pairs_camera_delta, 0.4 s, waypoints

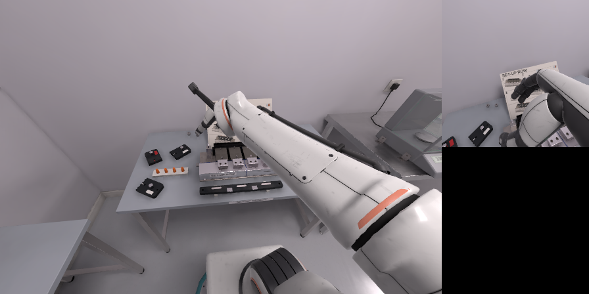R -59 -97 620, -55 30 78, 48 -65 59, 84, tips 22 13 177, 34 118 178, 9 120 178, -14 57 94, -30 56 84. Base. Head -6 42. Camera 1500, 0 -74 -67

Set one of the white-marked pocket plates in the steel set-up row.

position x=-56 y=+46 z=+4 rotation rx=-1.8 ry=-7.2 rz=-15.9 grip=-28 thumb thumb_x=+0 thumb_y=+15 thumb_z=+0 index index_x=+0 index_y=-14 index_z=+0 middle middle_x=+0 middle_y=-13 middle_z=+0 ring ring_x=-1 ring_y=+0 ring_z=+1 little little_x=+0 little_y=+0 little_z=+0 | base forward=+0 left=+0 turn_left=+0.0
